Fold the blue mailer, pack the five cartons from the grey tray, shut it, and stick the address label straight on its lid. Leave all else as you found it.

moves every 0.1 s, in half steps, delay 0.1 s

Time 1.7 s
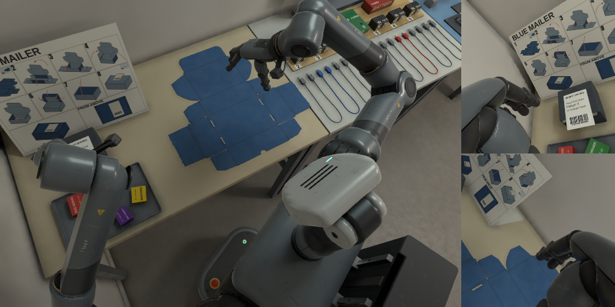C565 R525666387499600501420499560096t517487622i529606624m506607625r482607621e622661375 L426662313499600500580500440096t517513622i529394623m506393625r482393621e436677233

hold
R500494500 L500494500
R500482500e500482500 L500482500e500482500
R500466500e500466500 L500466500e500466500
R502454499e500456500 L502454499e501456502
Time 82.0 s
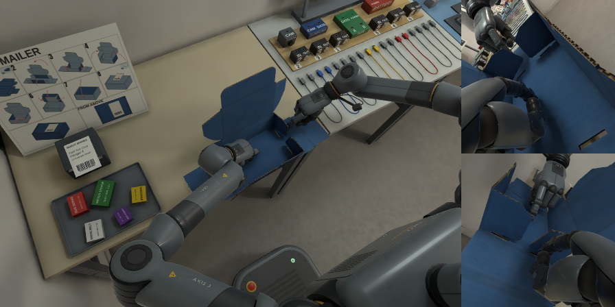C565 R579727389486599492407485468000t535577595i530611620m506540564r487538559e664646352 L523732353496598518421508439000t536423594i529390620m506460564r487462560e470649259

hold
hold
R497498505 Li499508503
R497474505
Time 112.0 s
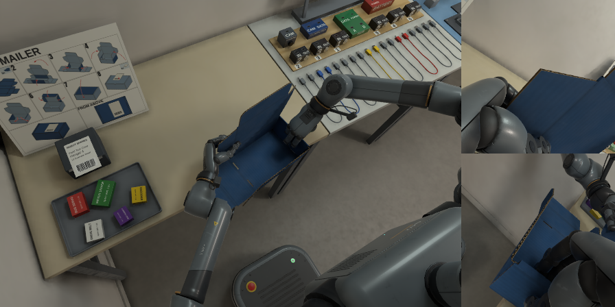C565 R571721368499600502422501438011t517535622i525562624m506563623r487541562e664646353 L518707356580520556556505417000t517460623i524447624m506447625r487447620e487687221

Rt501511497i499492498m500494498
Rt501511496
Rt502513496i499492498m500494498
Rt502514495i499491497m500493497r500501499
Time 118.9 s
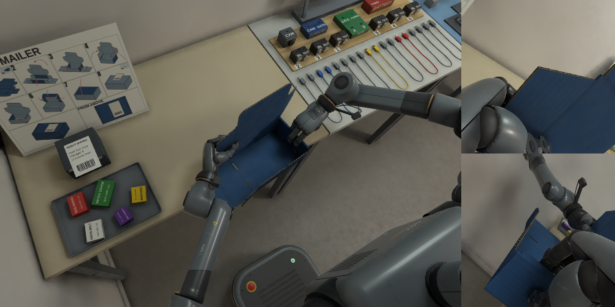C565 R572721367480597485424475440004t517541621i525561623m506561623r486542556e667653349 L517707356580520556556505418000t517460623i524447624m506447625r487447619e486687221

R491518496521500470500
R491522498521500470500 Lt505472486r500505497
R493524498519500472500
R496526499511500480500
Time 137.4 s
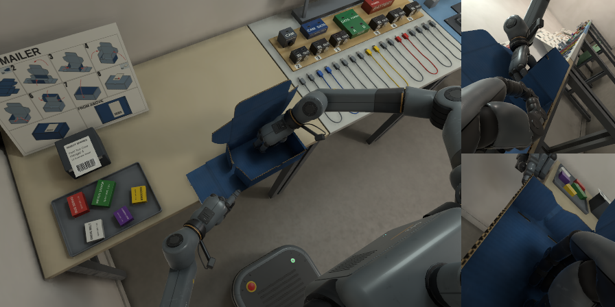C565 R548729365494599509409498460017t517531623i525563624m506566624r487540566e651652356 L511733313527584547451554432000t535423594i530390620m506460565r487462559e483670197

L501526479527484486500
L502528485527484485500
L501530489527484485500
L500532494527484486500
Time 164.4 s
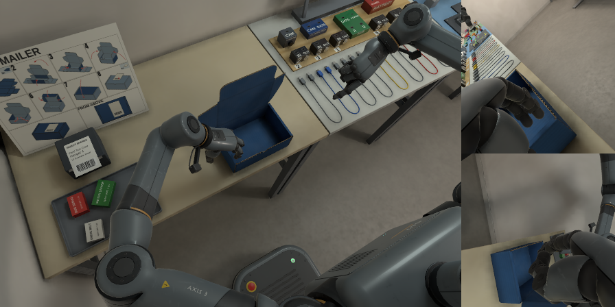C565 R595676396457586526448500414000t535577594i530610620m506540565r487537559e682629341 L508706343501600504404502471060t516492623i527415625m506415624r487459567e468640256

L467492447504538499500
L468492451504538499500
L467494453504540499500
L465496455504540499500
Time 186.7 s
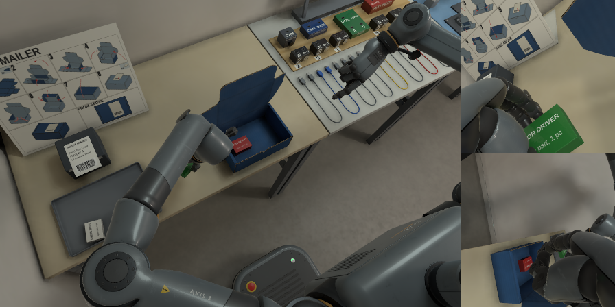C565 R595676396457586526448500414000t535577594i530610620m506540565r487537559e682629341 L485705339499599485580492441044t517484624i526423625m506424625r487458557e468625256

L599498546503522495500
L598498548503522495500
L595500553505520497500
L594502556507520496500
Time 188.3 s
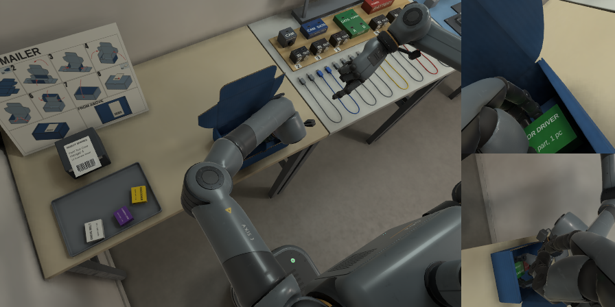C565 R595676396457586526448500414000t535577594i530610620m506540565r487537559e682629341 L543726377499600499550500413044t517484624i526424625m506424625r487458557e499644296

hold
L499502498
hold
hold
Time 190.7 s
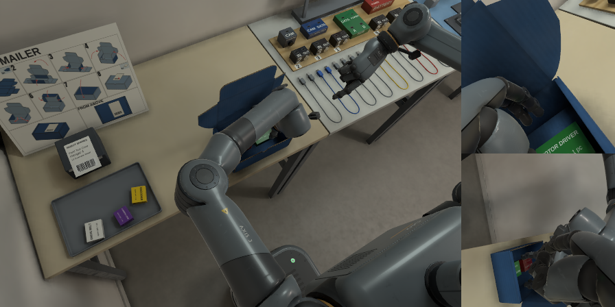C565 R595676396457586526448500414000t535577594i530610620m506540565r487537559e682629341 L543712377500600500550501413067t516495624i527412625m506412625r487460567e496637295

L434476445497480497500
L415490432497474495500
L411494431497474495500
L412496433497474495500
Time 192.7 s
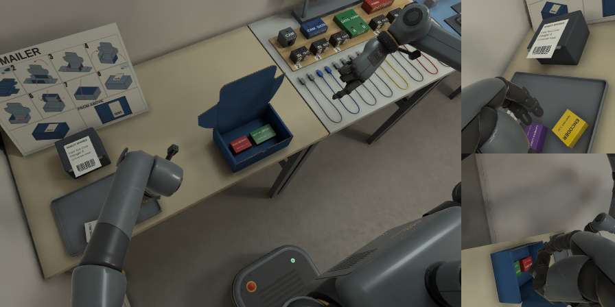C565 R595676396457586526448500414000t535577594i530610620m506540565r487537559e682629341 L451707313508600498599492490067t516495624i527412625m506412625r487460567e465622230

L412504441498472507500
L414504440500470506500
L415504436500468506500
L416502433500468508500
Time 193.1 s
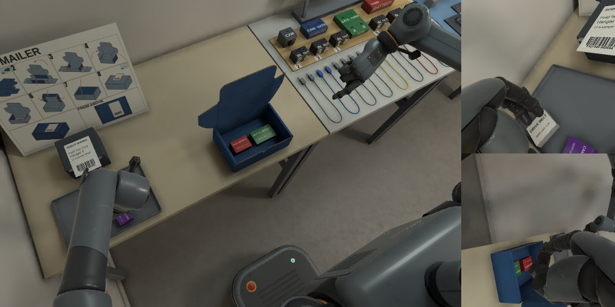C565 R595676396457586526448500414000t535577594i530610620m506540565r487537559e682629341 L431708299504600499599496512067t516495624i527412625m506412625r487460567e466621224

L425502435500470508500
L452502459502482506500
hold
hold
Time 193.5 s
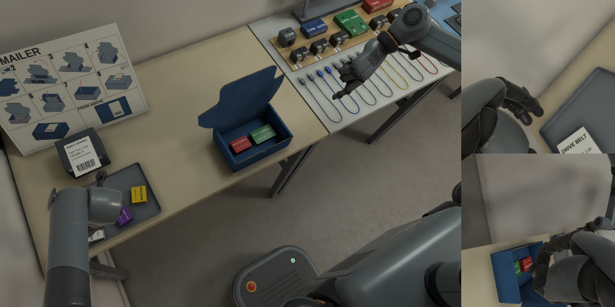C565 R595676396457586526448500414000t535577594i530610620m506540565r487537559e682629341 L418708288501600500596500529067t516495624i527412625m506412625r487460567e467621220

hold
hold
hold
hold
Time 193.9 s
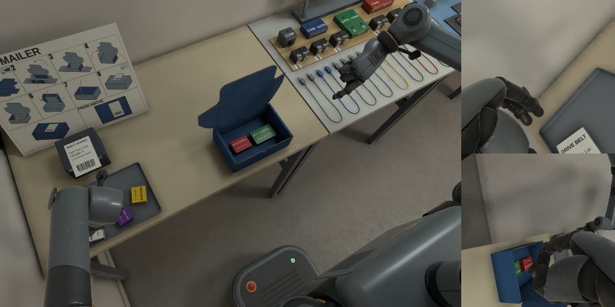C565 R595676396457586526448500414000t535577594i530610620m506540565r487537559e682629341 L418708289500600500596500529067t516495624i527412625m506412625r487460567e467621220

L501500502
hold
hold
hold
L495538514500498500500t501498500i500501500m500502500e492512533
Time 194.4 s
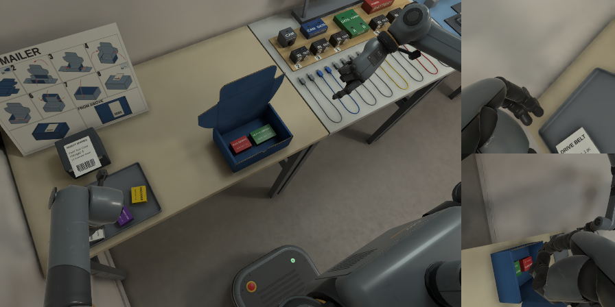C565 R595676396457586526448500414000t535577594i530610620m506540565r487537559e682629341 L418708289500600500596500529067t516495624i527412625m506412625r487460567e467622220

L491576527i500499500
L492582523t501492500i500503500m500504499r500500498
L496570507t500501500i500498500m500501500r500500501
L499550498t500494500i500503500m500503500r500500499
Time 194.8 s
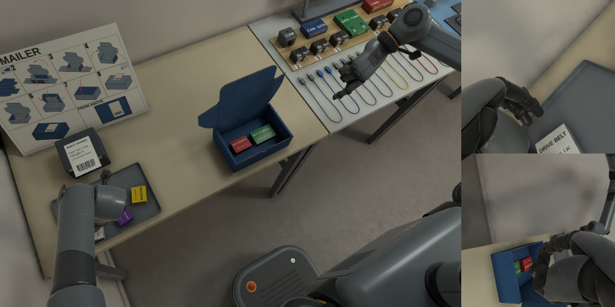C565 R595676396457586526448500414000t535577594i530610620m506540565r487537559e682629341 L417720293501600500595500530062t517492624i527412625m506414625r487460566e465627228

L503534495t500502500i500501500m500499500r500500501
L501518498
hold
hold
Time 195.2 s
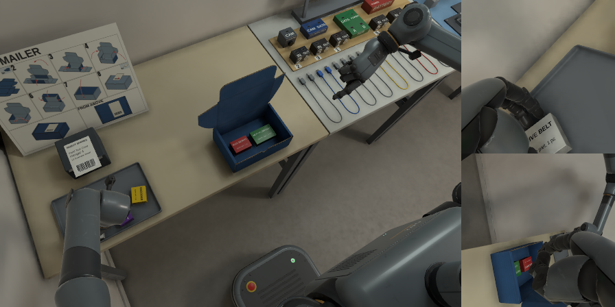C565 R595675396457586526448500414000t535577594i530610620m506540565r487537559e682629341 L417729293500600500595500530060t517491624i527414625m506415625r487460567e465631231

hold
Lt500498500i500501500m500503500
Lt500493500i499507500m500508500
Lt500489500i499510500m500512500
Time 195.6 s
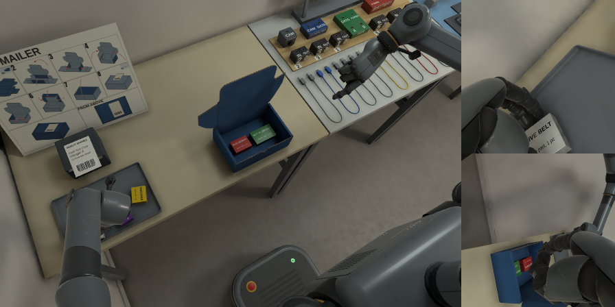C565 R595676396457586526448500414000t535577594i530610620m506540565r487537559e682629341 L417729293500600500595500530060t517491624i527414625m506416625r487460567e465631231

Lt500489500i499510500m500512500
Lt500490500i499511500m500512500
Lt500501500i499506500m500501500
L500502500t500494499i500501499m500504498r500500499
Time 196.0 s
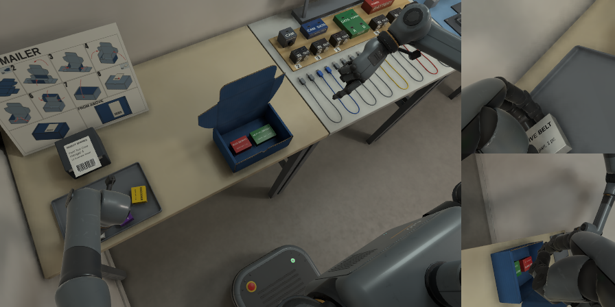C565 R595676396457586526448500414000t535577594i530610620m506540565r487537559e682629341 L417728293500600500595500530042t517484624i526425625m506426626r487460567e465630231

Lt501485497i500503498m500506497r500500497
Lt501480496i500506498m500508497
Lr500500497
Lt501481496i499509499m500512497r500500497
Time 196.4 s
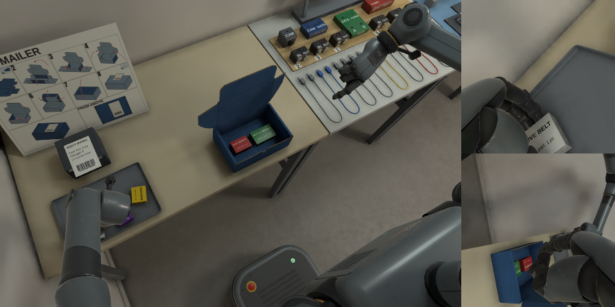C565 R595676396457586526448500414000t535577594i530610620m506540565r487537559e682629341 L417729293500600500595500530041t517482624i526425624m506425625r487460564e465631231

Lr500500497
Lr500500497
hold
Lm500511497r500499497
hold
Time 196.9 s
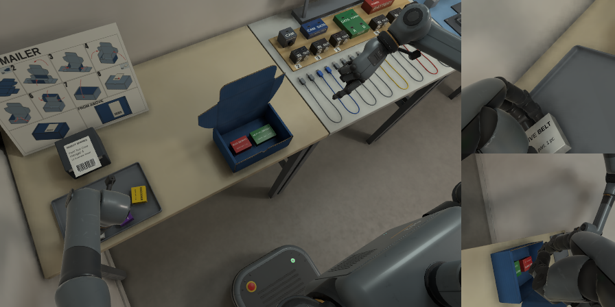C565 R595676396457586526448500414000t535577594i530610620m506540565r487537559e682629341 L417729293500600500595500530040t517482624i526425625m506426625r487460560e464631231

L500498500
L500488500r500499499
L500470500
L500446500
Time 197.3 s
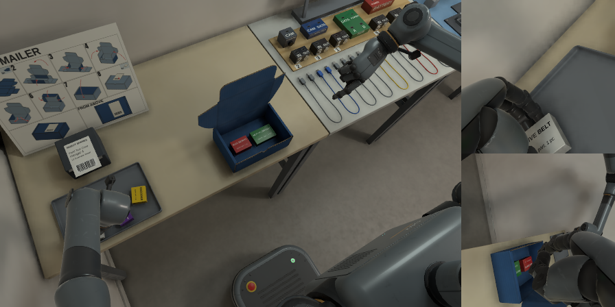C565 R595676396457586526448500414000t535577594i530610620m506540565r487537559e682629341 L417728293500600500595500530040t517482624i526425625m506426625r487458558e465630231

L500430500
L500452500
L500484500
hold
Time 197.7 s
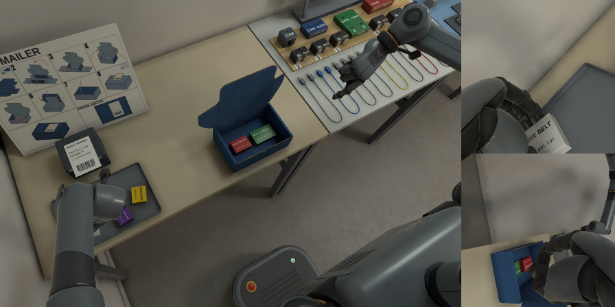C565 R595676396457586526448500414000t535577594i530610620m506540565r487537559e682629341 L417716293500600500595500530040t517482624i526425625m506426625r487458557e465625226

hold
hold
hold
hold
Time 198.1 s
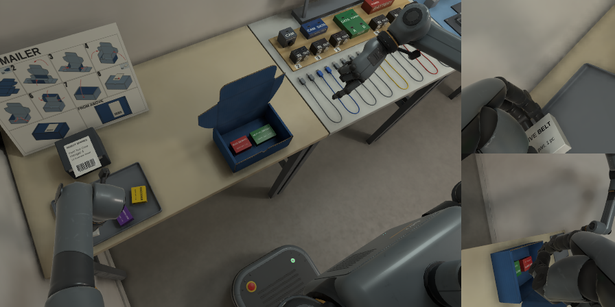C565 R595676396457586526448500414000t535577594i530610620m506540565r487537559e682629341 L417716293500600500595500530040t517482624i526425625m506426625r487458557e465625226

hold
hold
L536488526496510501500
L572478551492520502500
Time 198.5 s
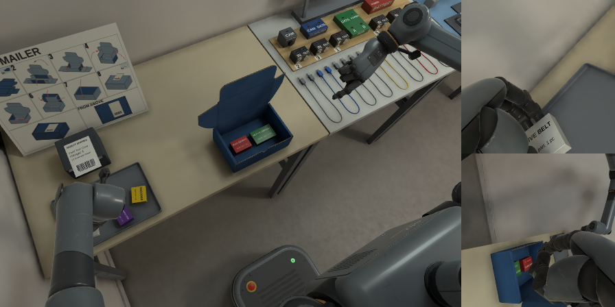C565 R595676396457586526448500414000t535577594i530610620m506540565r487537559e682629341 L418716293500600499596500529040t517482624i526425625m506426625r487458557e465625226

L587472564490524503500
L589474563490524501500
L591478563491524498500
L588482559494524500500
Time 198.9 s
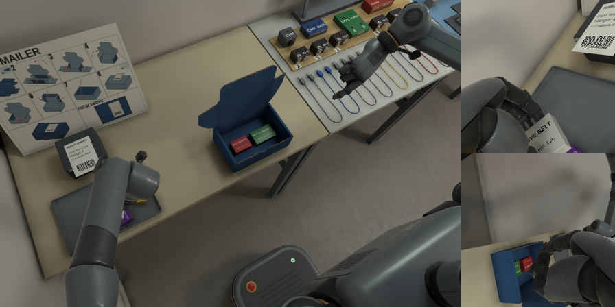C565 R595676396457586526448500414000t535577594i530610620m506540565r487537559e682629341 L436711307498600493599503512040t517482624i526425625m506426625r487458557e465624232

L588482557494524500500e502494545
L592484556493524498500
L592486558493526498500
L592488556495526497500
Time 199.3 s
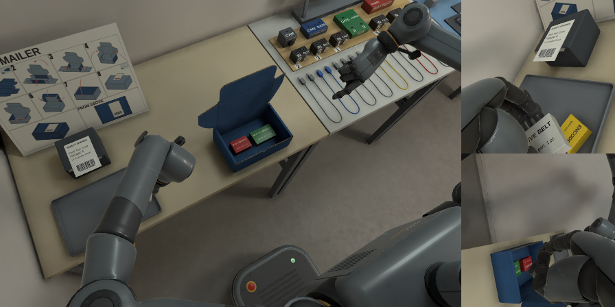C565 R595676396457586526448500414000t535577594i530610620m506540565r487537559e682629341 L456707319497599488600502493040t517482624i526425625m506426625r487458557e465624242

L592490556495526497500
L593490554497526497500
L593492554499528496500
L593494554499528496500
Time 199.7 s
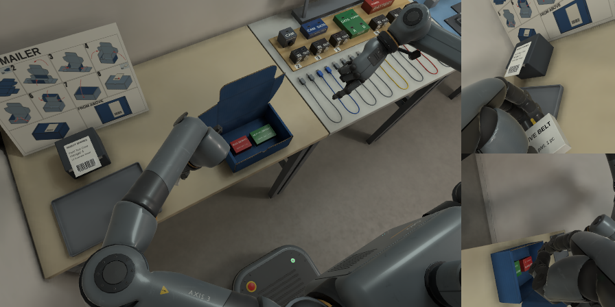C565 R595676396457586526448500414000t535577594i530610620m506540565r487537559e682629341 L476705331496599486596500473040t517482624i526425625m506426625r487458557e467625254

L593496554498528494500
L591498554498528494500
L592498556501528496500
L592500556503528495500
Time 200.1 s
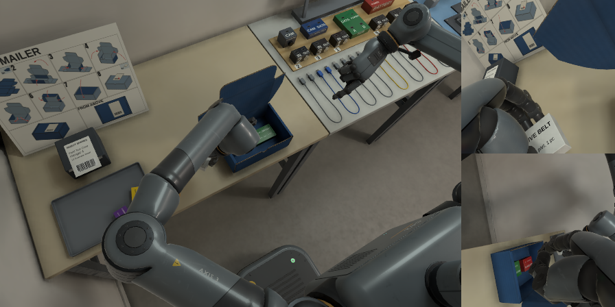C565 R595676396457586526448500414000t535577594i530610620m506540565r487537559e682629341 L496704343496599485588496453040t517482624i526425625m506426625r487458557e472627267

L592500556505528495500
L592502556505530495500
L588502557505530495500
L588504559507530494500
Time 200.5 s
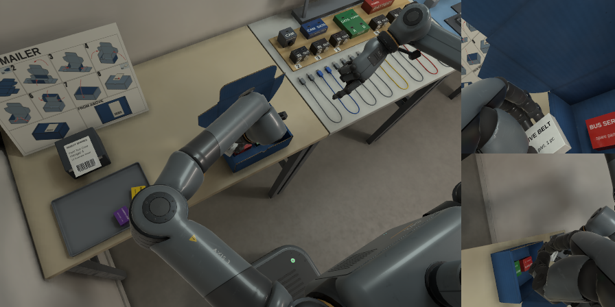C565 R595676396457586526448500414000t535577594i530610620m506540565r487537559e682629341 L516705356497599488576495435040t517482624i526425625m506426625r487458557e480630279

L587504562509530494500
L585506562511532495500
L581510563511532495500
L574520561511528495500
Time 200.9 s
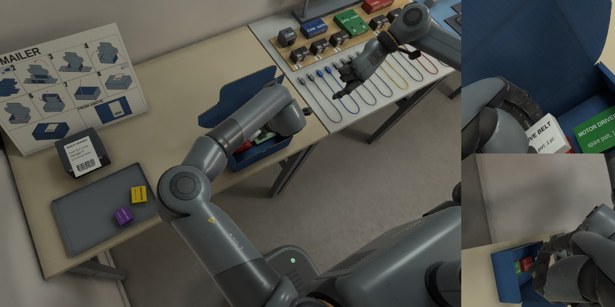C565 R595676396457586526448500414000t535577594i530610620m506540565r487537559e682629341 L535706370498600495559497419040t517482624i526425625m506426625r487458557e489632289

L548552541510518497500
L522582519506510498500
L505574505
L498548501
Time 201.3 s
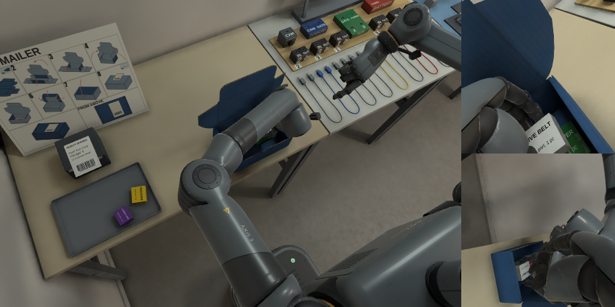C565 R595676396457586526448500414000t535577594i530610620m506540565r487537559e682629341 L545718378499600499548500412040t517482624i526425625m506426625r487458557e497639295

L498526499
L499518498
L499510498
hold
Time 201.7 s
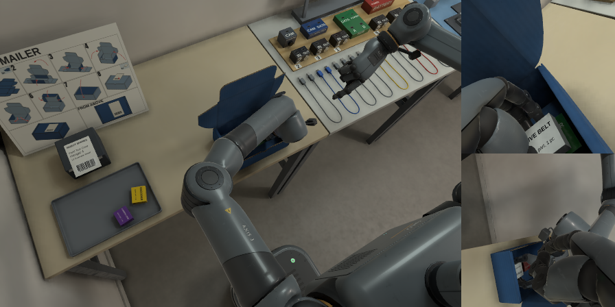C565 R595676396457586526448500414000t535577594i530610620m506540565r487537559e682629341 L544724378499600500548500412040t517482624i526425625m506426625r487458557e499643296

hold
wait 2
Lt501490499i500504500m500506499
Lt501500500i500501500m500501500
Lt500501500i500499500m500499500
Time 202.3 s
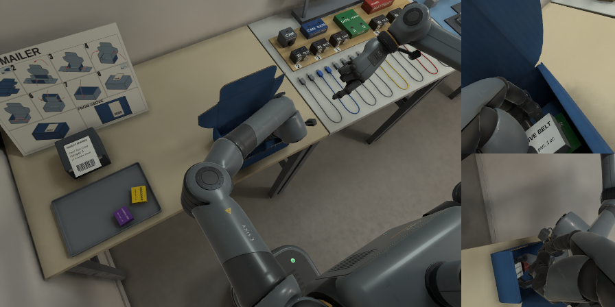C565 R595676396457586526448500414000t535577594i530610620m506540565r487537559e682629341 L544724378499600500548500412041t517483624i526425625m506426625r487458557e499643296

Lt500501500i500498500m500498500
Lt500501500i500498500m500498500
Lt500502500i500497500m500497500
Lt500507500i501492500m500492500r500501503
Lt500507500i501492500m500491500r500501505
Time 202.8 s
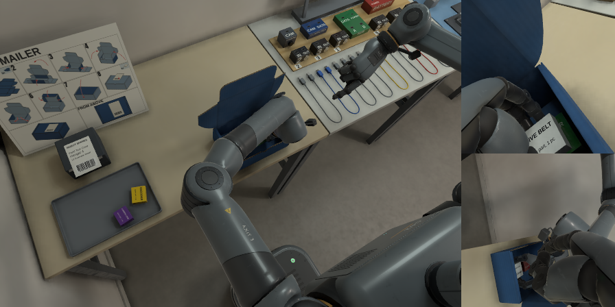C565 R595676396457586526448500414000t535577594i530610620m506540565r487537559e682629341 L544724378499600500548500412047t517486624i526422625m506423625r487458557e499643296

Lr500501505
Lr500501505
Lr500501504
Lr500500503
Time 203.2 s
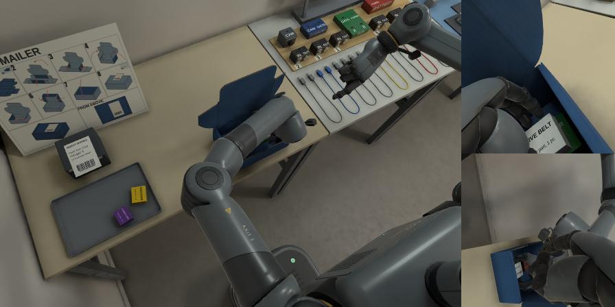C565 R595676396457586526448500414000t535577594i530610620m506540565r487537559e682629341 L544724378499600500548500412062t517492624i527414625m506414625r487459563e499643296

Lr500500502
hold
L500494500
L500488500
L500472500
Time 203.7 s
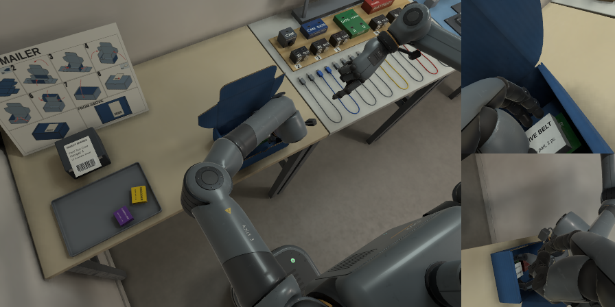C565 R595676396457586526448500414000t535577594i530610620m506540565r487537559e682629341 L544723378499600500548500412062t517493624i527414625m506414625r487460566e499643296

L500454500
L500442500
L498438501
L484450486500492500500
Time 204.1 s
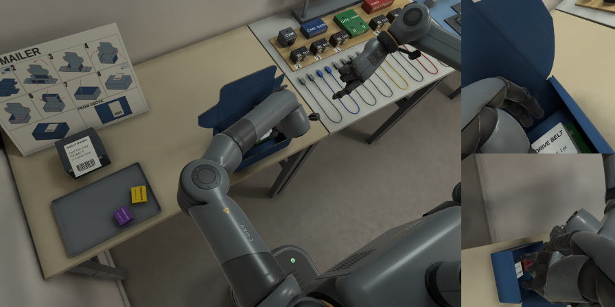C565 R595676396457586526448500414000t535577594i530610620m506540565r487537559e682629341 L544715378499600500548500412062t517493624i527414625m506414625r487460567e497638295

L455470464500476500500
L435484451499466498500
L425490445498462499500
L421494446498462501500
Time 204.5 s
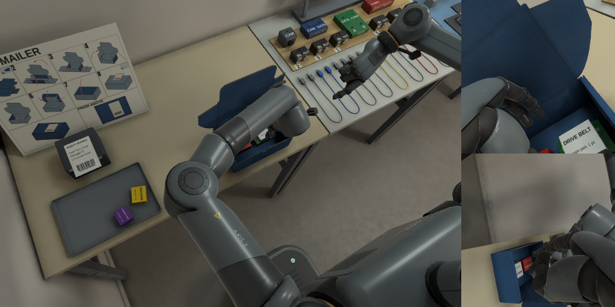C565 R595676396457586526448500414000t535577594i530610620m506540565r487537559e682629341 L536707371500600500561500420062t517493624i527414625m506414625r487460567e491633291

L420496449498462501500
L418496449498462501500
L416498448498462501500
L413500447498462501500e465498454
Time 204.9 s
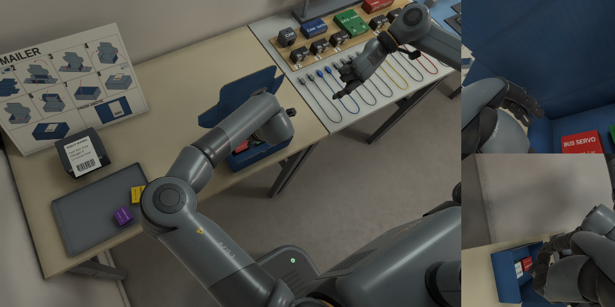C565 R595676396457586526448500414000t535577594i530610620m506540565r487537559e682629341 L519705360501600500581499441062t517493624i527414625m506414625r487460567e482630282

Re498494501 L411500447498462501500e464502450
L411500447498462501500
L410500450498462501500
L411504447498462501500
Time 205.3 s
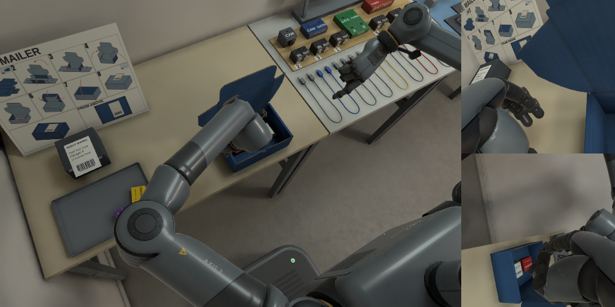C565 R595675396457586526448500414000t535577594i530610620m506540565r487537559e682628341 L500705349501600500594499466062t517493624i527414625m506414625r487460567e474630271

L411502447499462502500
L411504445498462501500
L410504443498462501500
L412504443501462502500
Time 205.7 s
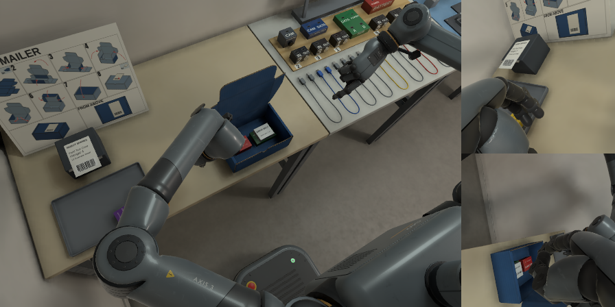C565 R595676396457586526448500414000t535577594i530610620m506540565r487537559e682629341 L481706337501600499600499494062t517493624i527414625m506414625r487460567e469629260

L416504440501462502500
L417504437498464501500
L419502437498464501500
L422504432498462501500
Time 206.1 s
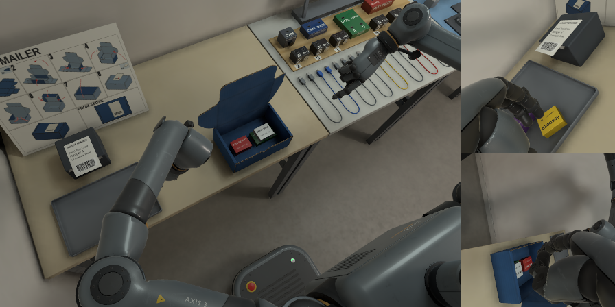C565 R595676396457586526448500414000t535577594i530610620m506540565r487537559e682629341 L462707324501600500597499522062t517493624i527414625m506414625r487460567e466628249

L425504429501462502500
L428504426501462502500
L432502423499464502500
L450500437498472501500
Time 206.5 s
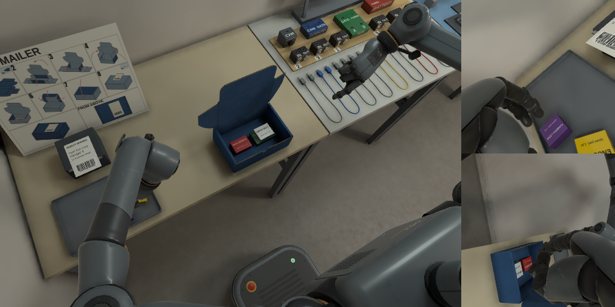C565 R595676396457586526448500414000t535577594i530610620m506540565r487537559e682629341 L446708308501600500587499549062t517493624i527414625m506414625r487460567e465627239

L477500469500486500500
hold
hold
hold
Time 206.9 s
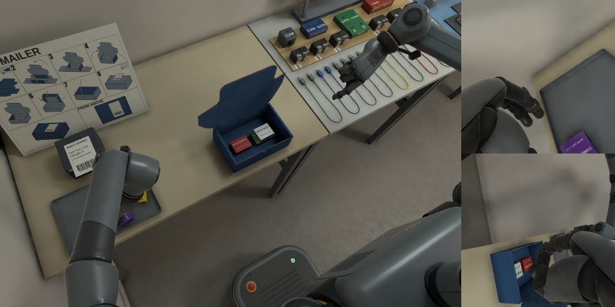C565 R595676396457586526448500414000t535577594i530610620m506540565r487537559e682629341 L439708300501600500580500560062t517493624i527414625m506414625r487460567e465626234

hold
L489538513500502500500t500498500i500502500m500503500
L482576526t500497500i500501500m500502499
L489582520500502500500t500491500i500504500m500504499r500500498
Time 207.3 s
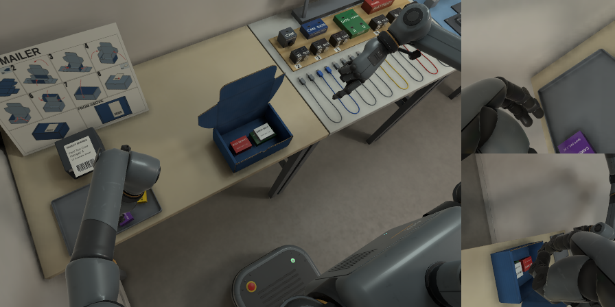C565 R595675396457586526448500414000t535577594i530610620m506540565r487537559e682629341 L438711301500600500580500560061t517492624i527415625m506414625r487460567e465628236

L496570507t500499500i500501500m500501500r500500501
L500552500t500494500i500504500m500504500r500500499
L501534498t500503500i500500499m500499500r500500501
L501518498i500499500m500499500
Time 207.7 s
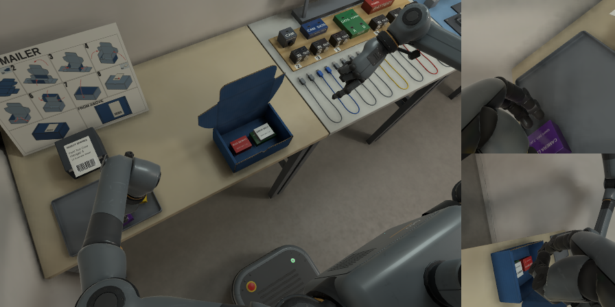C565 R595676396457586526448500414000t535577594i530610620m506540565r487537559e682629341 L436726304500600500581500559053t517487624i527418625m506418624r487460566e465636242

hold
hold
hold
Lt500497500i500503500m500503500
